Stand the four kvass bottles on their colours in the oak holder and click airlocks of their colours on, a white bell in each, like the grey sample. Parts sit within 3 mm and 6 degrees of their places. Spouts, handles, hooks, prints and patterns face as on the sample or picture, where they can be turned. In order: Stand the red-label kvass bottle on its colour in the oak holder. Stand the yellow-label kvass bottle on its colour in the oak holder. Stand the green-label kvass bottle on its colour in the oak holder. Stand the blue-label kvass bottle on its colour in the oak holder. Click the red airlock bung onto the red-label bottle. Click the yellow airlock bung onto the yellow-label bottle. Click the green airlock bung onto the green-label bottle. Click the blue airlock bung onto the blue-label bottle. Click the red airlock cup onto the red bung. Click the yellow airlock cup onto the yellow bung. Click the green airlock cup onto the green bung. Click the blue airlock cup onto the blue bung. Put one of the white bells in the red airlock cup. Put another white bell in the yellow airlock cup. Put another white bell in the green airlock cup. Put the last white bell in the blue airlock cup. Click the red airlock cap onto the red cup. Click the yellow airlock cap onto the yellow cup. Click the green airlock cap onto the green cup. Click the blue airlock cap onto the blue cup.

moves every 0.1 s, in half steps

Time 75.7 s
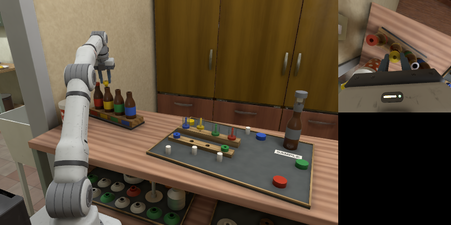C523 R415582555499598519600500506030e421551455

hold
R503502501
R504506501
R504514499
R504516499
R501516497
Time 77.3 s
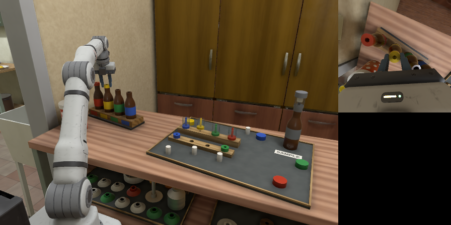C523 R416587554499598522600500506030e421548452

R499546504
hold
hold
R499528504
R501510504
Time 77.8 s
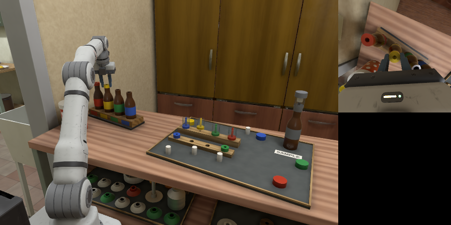C523 R416587555499598522600500506030e421548452

R501502502
R500496500
hold
hold
R501496497
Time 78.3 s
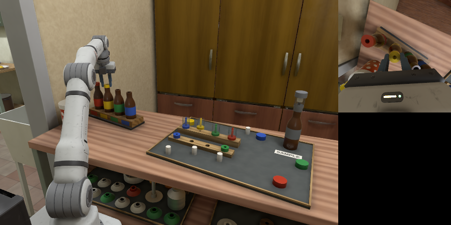C523 R416587555499598519600500506030e421550453

hold
hold
hold
R499498498500500500524
hold
hold
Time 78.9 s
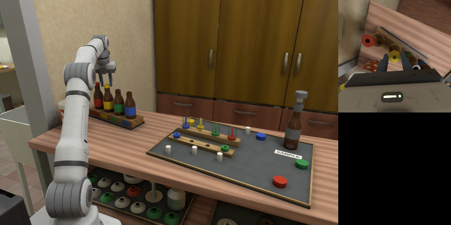C523 R416586555499598520600500506035e421550453

R499500498497500499500
hold
hold
hold
hold
R502480499
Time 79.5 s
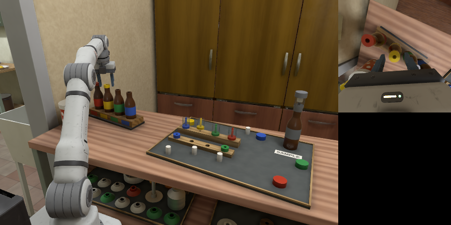C523 R416586555499598519600500506054e421550454

R504460494
R521456474
R542466448
R560482426500506500500
R569498414498510501500
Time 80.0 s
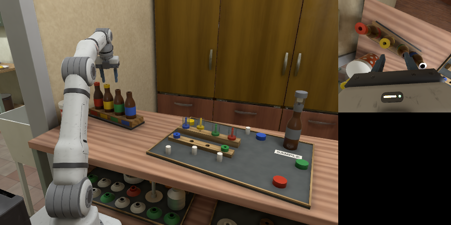C523 R425578543499598519600500503054e424543445

R575514414496512501500
R578520418496512499500
R581522421496512499500
R584522422496510499500
R587522425496510499500
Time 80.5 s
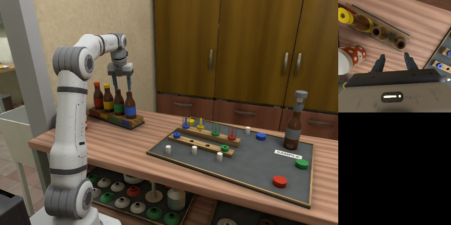C523 R446584523501599516600500494054e430533424

R591522430496512499500
R590522433496512499500
R592522434494512500500
R593522436494512502500
R596522439496512501500
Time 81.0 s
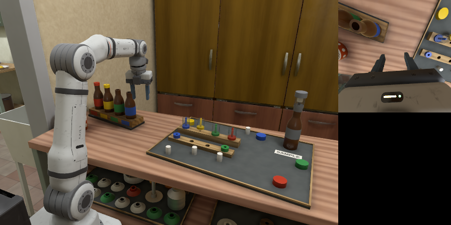C523 R469590505501599512599501483054e434530414

R596524439496512499500
R596522441496512499500
R597522443496512499500
R600522444496512499500
R600524444496512499500
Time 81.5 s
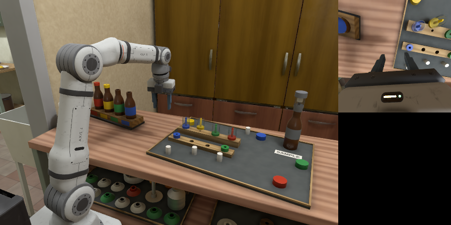C523 R494596491502600508596501473054e440530411

R600524444496512499500
R600522446496512501500
R600522446496510501500
R598524447496510499500
R598522447496512499500
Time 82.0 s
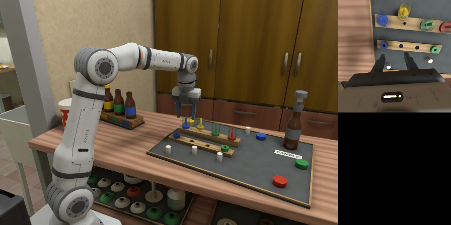C523 R520602477501600505593501463054e450532412

R598522447496512499500
R600524444496512501500
R597526443496512501500
R595526444496512501500
R586532449496512499500
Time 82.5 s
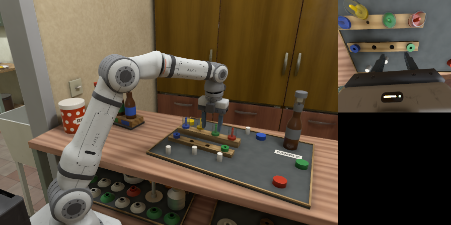C523 R545608463500600502589501454054e465538414

R576540454496510501500
R556546465498506501500
R537546477
R518538490
R505528496
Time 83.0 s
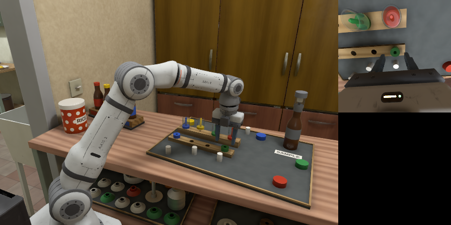C523 R555618456499600500587501450054e475543415

hold
hold
hold
R500500500
R500504500
R501520502
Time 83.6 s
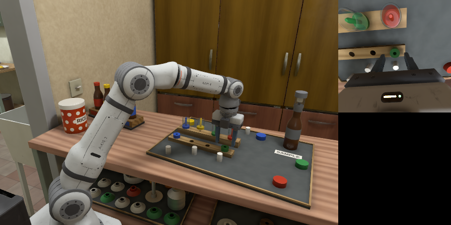C523 R556620456499600500587501450054e475544415

R501534502
R501534502
R500524500
R500512500
hold
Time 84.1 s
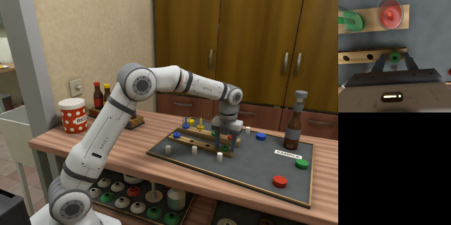C523 R556627456499600500587501450054e477545415

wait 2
R500498500500500500460
R500498500500500500460
R500500500500500500460
hold
R500500500500500500460
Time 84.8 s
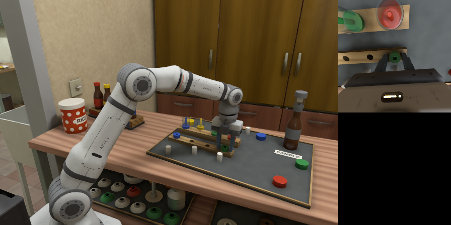C523 R556627456499600500587501450041e477545415

R500500500500500500464
hold
hold
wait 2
R500480500
R498456501
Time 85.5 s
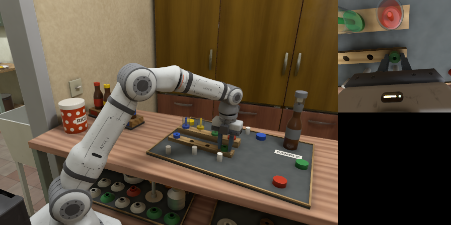C523 R556627456499600500587501450031e477545415

R490432508
R481422519
R464422539500498500500
R447430555500494500500
R432444569500492500500
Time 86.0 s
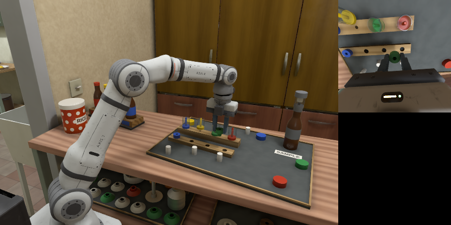C523 R549608463500600500588500452031e470541416

R426456575500490500500
R422468578500492500500
R420472577501492502500
R419474575501492502500
R417474574500490500500
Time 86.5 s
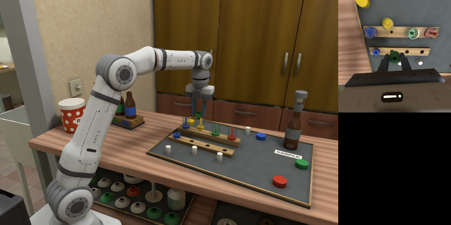C523 R531599481500600500591500458031e461538421

R416474572500490500500
R414472570501492502500
R413474568501492502500
R413474568502492499500
R410474565502492499500
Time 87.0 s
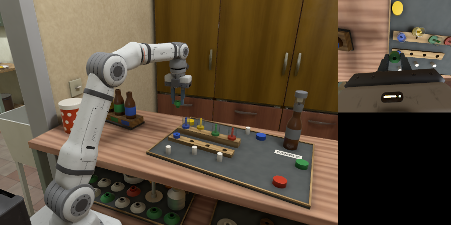C523 R507592501500600500594500466031e452538427

R409472563501492502500
R409474561501492502500
R409474561501492502500
R406474560500490500500
R405474558500490500500
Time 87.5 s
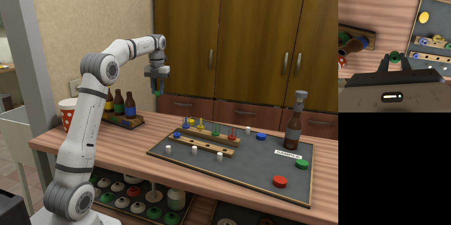C523 R483585517500600500596500473031e445539434

R405474556500492500500
R404474554501492502500
R401474551501492502500
R400474549501492502500
R400476547500492500500
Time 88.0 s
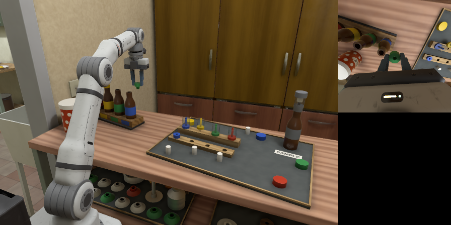C523 R458578531500600500598500480031e438544444

R402478547500490500500
R405486544500490500500
R412498539501492502500
R432516529
R452528520
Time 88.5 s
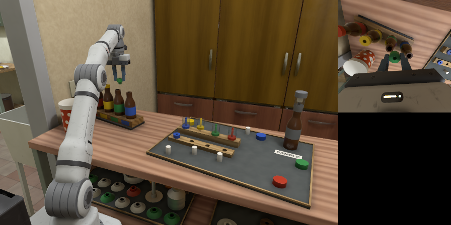C523 R435576542500600500599500487031e430552455

R476530510500500500500
R490524503
R500514500
hold
hold
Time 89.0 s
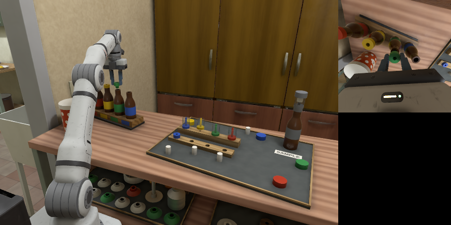C523 R432582543500600500599500487031e428551455

hold
R502504499
R504508499
R502516499
R499520498
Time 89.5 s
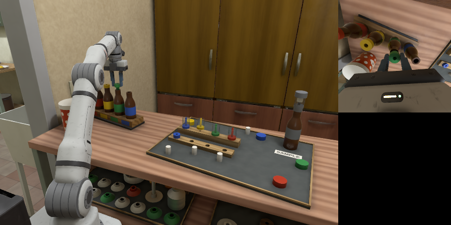C523 R433584543500600500599500487031e428550454

R499520498
R500516500
R500516500
hold
hold
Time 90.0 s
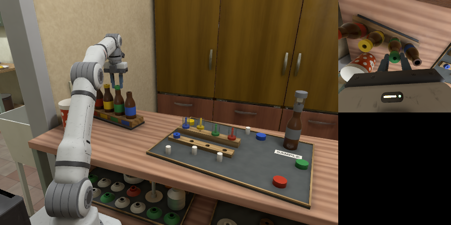C523 R433586543500600501599500487031e428549453

hold
R500516500
R500526500
R500534500
R500542500
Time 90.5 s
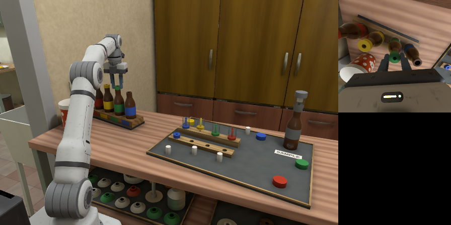C523 R433586543500600503599500487031e428548452

R501548502
R501552502
hold
hold
hold
R499528504
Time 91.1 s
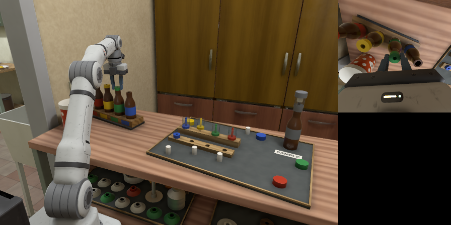C523 R433588542500600503599500487031e428548451

R499512504
R499504504
R500496500
hold
hold
hold
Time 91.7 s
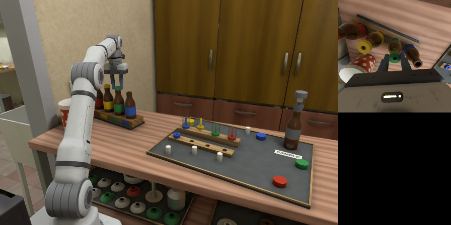C523 R433588543500600501599500487031e428549453

R501496497500500500523
hold
hold
hold
hold
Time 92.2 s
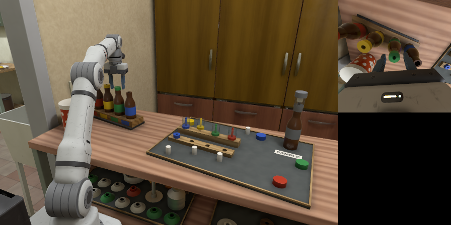C523 R433587543500600501599500487053e428549453

hold
hold
hold
R500480500
R503462495
R519460473499500498500
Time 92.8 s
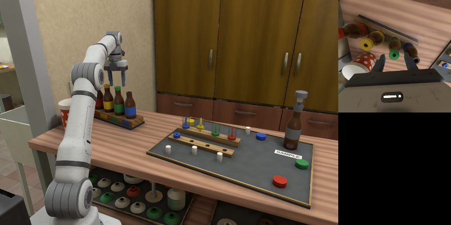C523 R433582542500600501599500487054e428550453

R540474447
R555492425500506500500
R562512414498510501500
R565526416498514501500
R568532419498514501500
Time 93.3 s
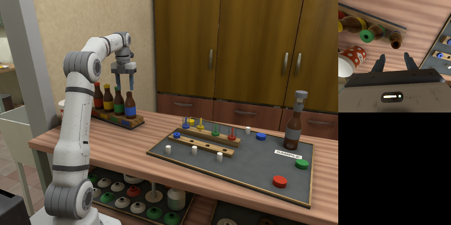C523 R448584523500600500598500479054e432538435

R573534421499514498500
R578534424499514498500
R579534428497514499500
R583536431498514501500
R586536436498512501500
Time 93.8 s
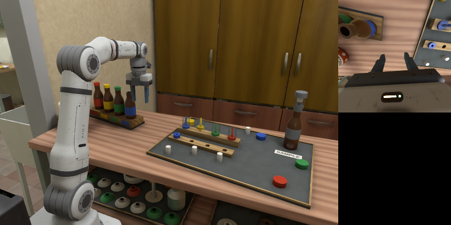C523 R466592506500600499595500469054e436531419

R588534440497514499500
R589534444497514499500
R592536447499514498500
R596538452499514498500
R595540456497512499500
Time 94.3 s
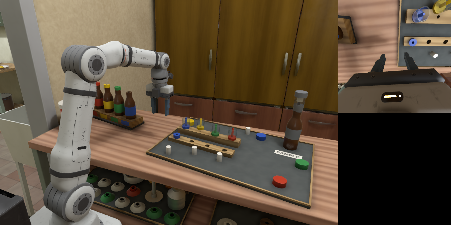C523 R492603490500600498590499456054e441531415

R587546465498512501500
R576550469498512501500
R555550476499510498500
R534548482
R516540493
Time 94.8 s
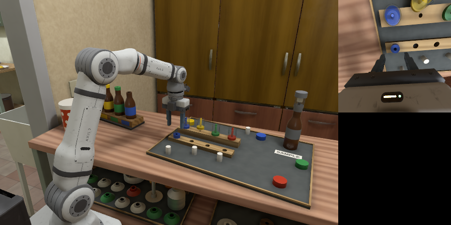C523 R507615484500600497587499450054e449533417

R508528498
R502514499
hold
hold
hold
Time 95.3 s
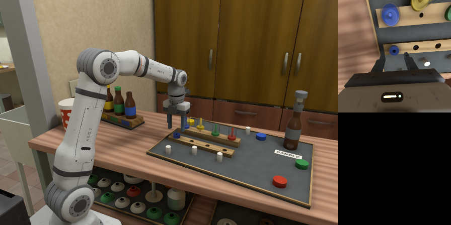C523 R507618484500600497587498450054e450534418

R501514502
R501528504
R501538504
R501536502
R500528500
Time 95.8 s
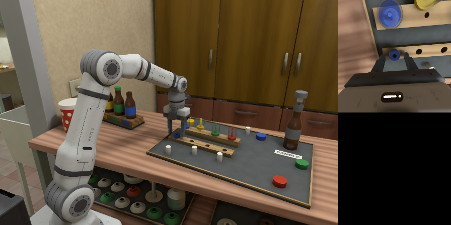C523 R508625484500600497587498450054e451535420

R500518500
hold
hold
hold
R499500498500500500460
R500500500500500500460
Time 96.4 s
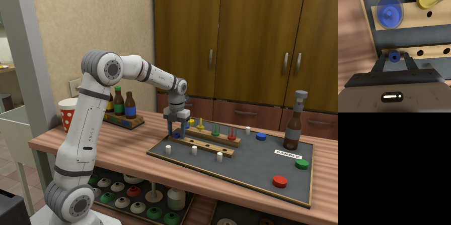C523 R508627484500600497587498450054e452535421

R500500500500500500460
R500500500500500500460
R500500500500500500460
R500500500500500500467
hold
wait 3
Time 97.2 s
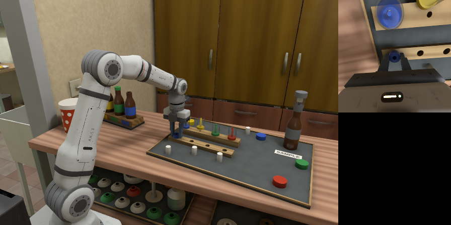C523 R508627485500600497587498450030e452535421

R500480500
R499458503
R490436509
R478426518
R460424532500498500500
